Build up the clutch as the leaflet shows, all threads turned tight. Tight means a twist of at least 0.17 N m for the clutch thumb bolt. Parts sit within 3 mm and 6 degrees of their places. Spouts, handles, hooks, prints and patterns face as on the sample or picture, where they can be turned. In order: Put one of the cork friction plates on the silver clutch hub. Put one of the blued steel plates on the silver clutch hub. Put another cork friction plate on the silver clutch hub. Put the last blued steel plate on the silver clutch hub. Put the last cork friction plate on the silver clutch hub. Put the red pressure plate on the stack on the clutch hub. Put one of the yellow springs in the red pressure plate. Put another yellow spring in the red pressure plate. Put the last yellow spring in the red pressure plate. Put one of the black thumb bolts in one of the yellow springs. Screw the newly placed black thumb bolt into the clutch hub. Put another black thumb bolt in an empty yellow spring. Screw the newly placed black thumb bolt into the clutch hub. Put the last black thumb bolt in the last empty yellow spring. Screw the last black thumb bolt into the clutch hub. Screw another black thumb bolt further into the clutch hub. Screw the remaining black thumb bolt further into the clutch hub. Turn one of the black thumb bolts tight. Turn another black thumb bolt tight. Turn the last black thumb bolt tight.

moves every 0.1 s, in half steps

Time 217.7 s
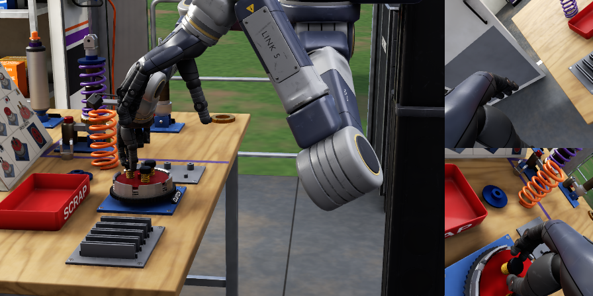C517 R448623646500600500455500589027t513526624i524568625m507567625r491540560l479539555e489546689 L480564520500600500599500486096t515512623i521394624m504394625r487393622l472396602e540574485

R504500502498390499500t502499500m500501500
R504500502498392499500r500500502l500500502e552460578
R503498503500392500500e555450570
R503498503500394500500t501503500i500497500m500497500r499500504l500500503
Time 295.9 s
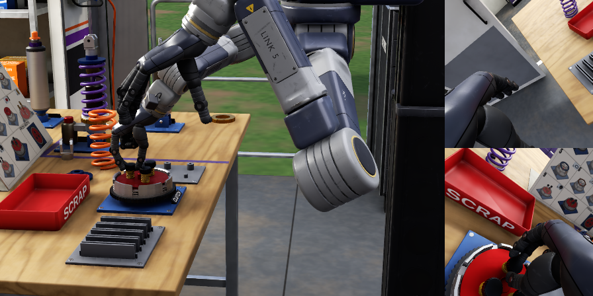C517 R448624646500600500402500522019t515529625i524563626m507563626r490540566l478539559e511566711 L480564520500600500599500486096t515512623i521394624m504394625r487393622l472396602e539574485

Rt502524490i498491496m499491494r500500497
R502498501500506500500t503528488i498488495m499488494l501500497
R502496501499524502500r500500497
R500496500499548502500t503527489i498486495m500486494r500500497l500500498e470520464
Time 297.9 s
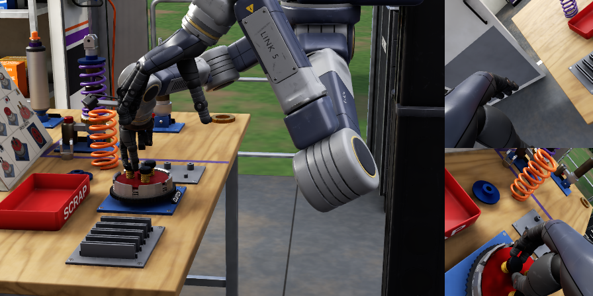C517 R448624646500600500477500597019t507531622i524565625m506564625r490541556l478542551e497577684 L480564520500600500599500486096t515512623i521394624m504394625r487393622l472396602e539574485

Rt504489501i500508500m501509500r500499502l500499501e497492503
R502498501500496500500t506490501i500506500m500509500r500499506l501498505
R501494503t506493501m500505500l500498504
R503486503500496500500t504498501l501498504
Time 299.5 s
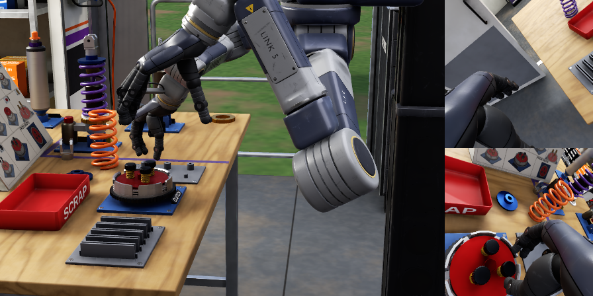C517 R458618651500600500430500571035t515521624i524572625m507572625r490540566l479539559e504564705 L480564520500600500599500486096t515512623i521394624m504394625r487393622l472396602e539574484

R502500501500476500500t500502500e513484521
R502498501500462500500t500508499i499497500m500497500
R504498502500456500500t501516496i499492498m500492498r500500497l500500497
R503502503500470500500t500502500i500499500m500499500r500501500l500499500
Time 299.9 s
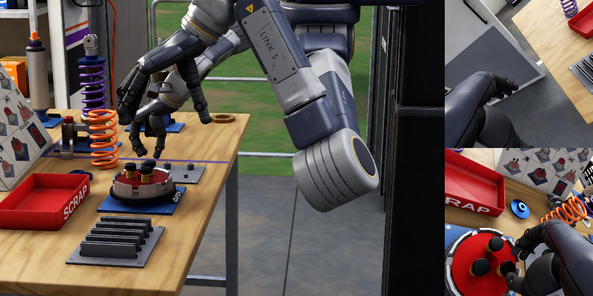C517 R458618651500600500414500551021t515531623i523567625m506568624r490540565l479539559e509560711 L480564520500600500599500486096t515512623i521394624m504394625r487393622l472396602e539574485

R501506503t500494502i501503501m500502501r500500501
R500512500t499489503l500500502
R503516499r500500501e498502499
R504518500
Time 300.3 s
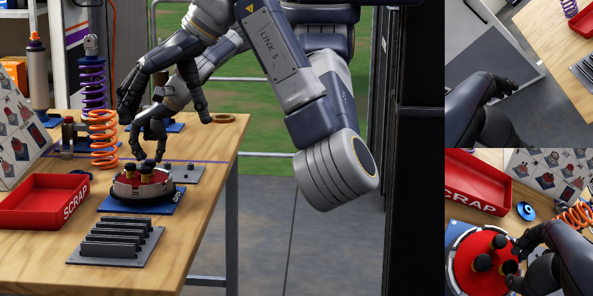C517 R458621651500600500411500546029t515525625i524569626m506570625r490540566l479539560e510560712 L480564520500600500599500486096t515512623i521394624m504394625r487393622l472396602e539574485

R502516501
R502514501
R502508501
hold
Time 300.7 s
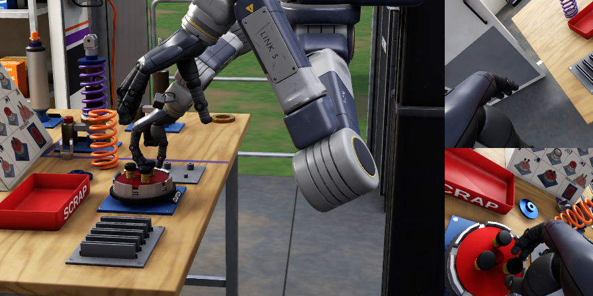C517 R458624651500600500411500546030t515525625i524569626m506570625r490540566l479539560e510562711 L480564520500600500599500486096t515512623i521394624m504394625r487393622l472396602e539574484

R502500501
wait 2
Rt500506500i500495500m500496500
Rt500507500i500488500m500488500
Rt500507500
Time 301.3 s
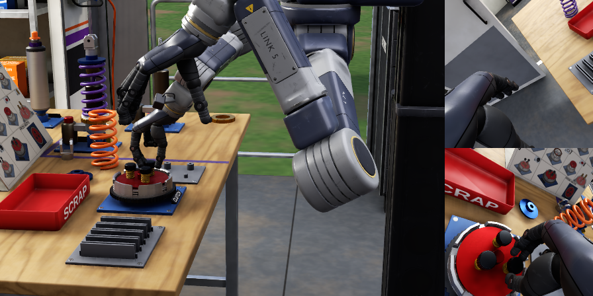C517 R458624651500600500411500547022t515528625i524565626m506566626r490540566l479539560e510562711 L480564520500600500599500486096t515512623i521394624m504394625r487393622l472396602e539574484

Rt500501500m500494500
R504500502498502499500t501509497i499497498m500498498l500500499
R504500500t502521493i498492497m499493496r500500497l500500497
R504500500500502500500t503531487i497487494m499488493l501500497
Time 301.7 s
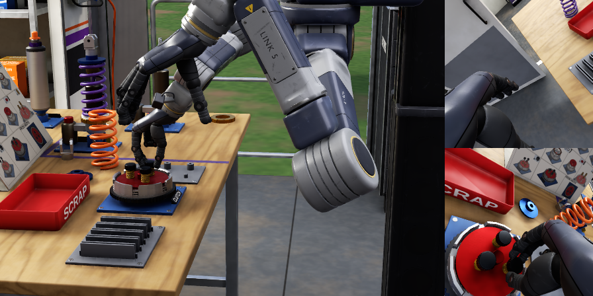C517 R459624651500600499412501547017t515530624i524562626m506563626r490540566l478539559e510562711 L480564520500600500599500486096t515512623i521394624m504394625r487393622l472396602e539574485

R502498501501506503500t503531487i497484494m499486493r500500497
R502498501499524502500t504531487i497483493m500485492r500500497l501501498
R502498501500546500500m500485493r500500497l501500498e473524465
R501498503500568500500l500500498
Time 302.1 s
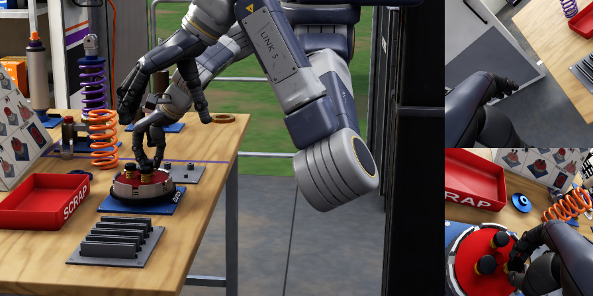C517 R459624650500600499422500563015t513532624i525561625m507563625r490540562l479540556e507565707 L480564520500600500599500486096t515512623i521394624m504394625r487393622l472396602e539574485

R502498501500584500500r500500497l500500498e458536435
R502498501500592500500e449506436
R504498502500590500500t509531487r500501497l500501498e449478445
R504496502500576500500e459470457
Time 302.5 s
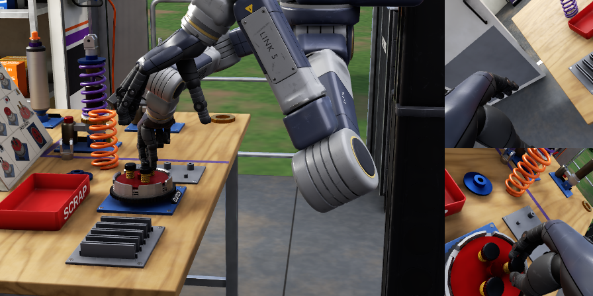C517 R458625650500600499477501597015t510532624i525560625m507564625r490540559l479540553e497567694 L479564520500600500599500486096t515512623i521394624m504394625r487393622l472396602e539574485

R504496502500558500500e471472471
R504496502500534500500t512530487i496486495m498482492r499501499l500501498
hold
hold
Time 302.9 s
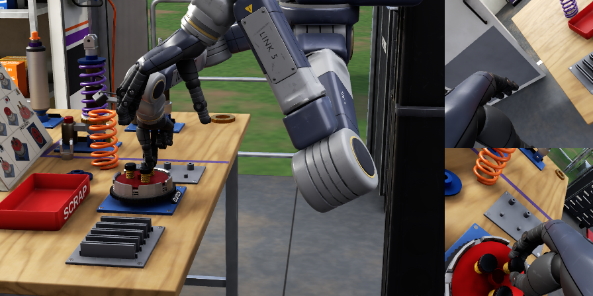C517 R458624650500600500505500600015t511532624i524560625m507564625r490541557l478541551e493564690 L479564520500600500599500486096t515512623i521394624m504394625r487393622l472396602e539574485

R504498502t513531487i497485494r500501499
hold
hold
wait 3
Rt514531487i496484494r500501499
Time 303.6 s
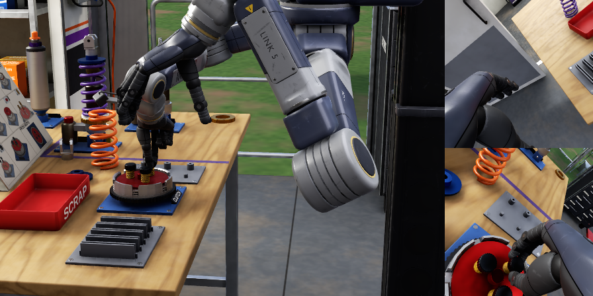C517 R458625650500600500505500600015t512532624i525560625m507564625r490542556l478541551e493564690 L480564520500600500599500486096t515512623i521394624m504394625r487393622l472396602e539575485

hold
Rt513529488i496485494m498483492
Rt506515496i498493498m499492497
Rt499500500i499500500m501500500r500499500e496488500
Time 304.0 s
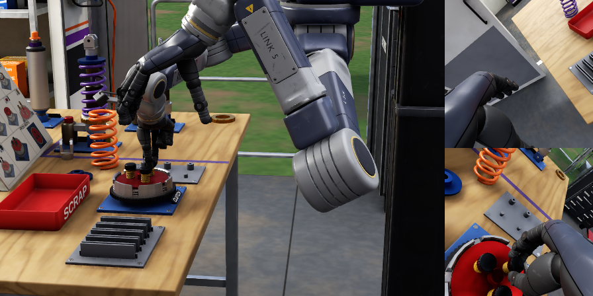C517 R458624650500600500504500600016t513531624i525561626m507564626r490543556l478541551e493564690 L480564520500600500599500486096t515512623i521394624m504394625r487393622l472396602e539575485

R502496501500498500500t499498500i500501500m501502500
Rt500498500i500503500m500503500e494482500
R502498501500486500500t501497499i500503499m500504499e493466506
R502498501500466500500t502494500i500507500m499506500r500499502l500499502e495454513
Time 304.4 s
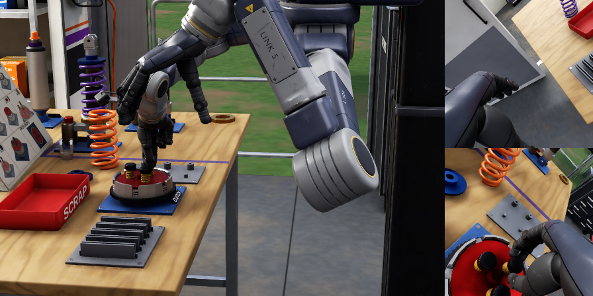C517 R458624650500600500496500600023t512528624i525564625m507568625r490542556l478541551e492559690 L480564520500600500599500486096t515512623i521394624m504394625r487393622l472396602e539574485

R503500503500442500500t502495500i499506500m499504500r500499506l500498505
R503500503500420500500t502497500i499504500m499500500r500499505l500499504e515454543
R503498503500408500500
R503498503498404499500t501501500i499498500r500499506l501499505
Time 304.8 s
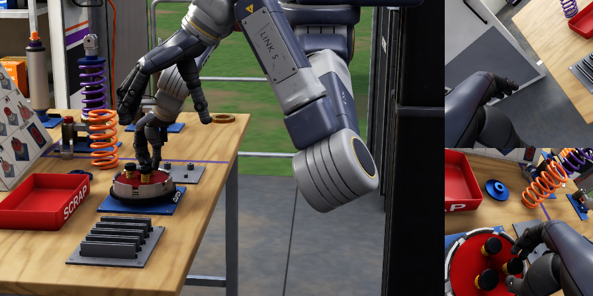C517 R458624651500600500438500579030t514524624i524569625m506569625r490541561l478540555e495549698 L480564520500600500599500486096t515512623i521394624m504394625r487393622l472396602e539575484

R504500502498416499500t501510500i499490500m500491500
R504500502500436500500t501511501i499488500m500488500r500500504
R502498501499462502500t501510500i500494500m500493500
Rt500501499m500500499
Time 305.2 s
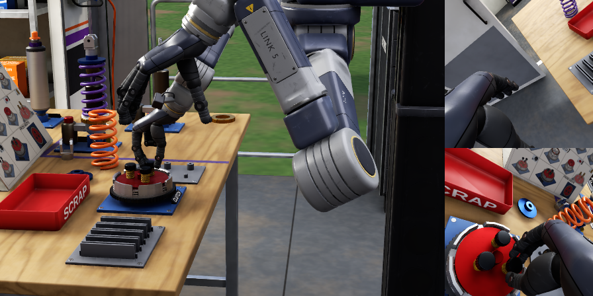C517 R459624651500600500412500547019t515529626i524563626m507562626r490540566l479539560e502543708 L480564520500600500599500486096t515512623i521394624m504394625r487393622l472396602e539574484

Rt501513495i498493497m499495497r500500498l500501499
R502500501500502500500t502524490i497487495m499489494r500500497l501500497
R502498501500516500500t503530487i497484493m499486493
R502498501500538500500i498484494r500500497l501500497e478516476
